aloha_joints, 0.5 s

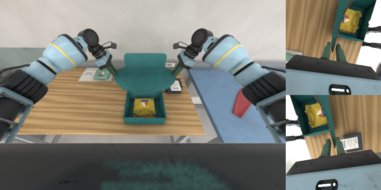R joints 89 30 -66 64 91 -90 -57, 590 -193 256, 0 36 -93, 100 -1 0, 18. L joints 90 28 -68 62 93 -89 -57, 594 170 255, 0 -38 -93, -100 0 0, 18. Torso joints 505. Base. Head 0 50. Camera 108 0 626, 64 0 -77, 0 -100 0
[1.571, 0.485, -1.189, 1.089, 1.616, -1.545, -1.002, 0.17, 1.551, 0.526, -1.149, 1.123, 1.582, -1.578, -1.004, 0.16, 0.505, 0.000, 0.000, 0.000, 0.000, 0.871]

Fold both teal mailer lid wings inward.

[1.562, 0.483, -1.190, 1.090, 1.611, -1.537, -1.003, 0.11, 1.543, 0.522, -1.151, 1.119, 1.579, -1.570, -1.007, 0.11, 0.505, 0.000, 0.000, 0.000, 0.000, 0.871]
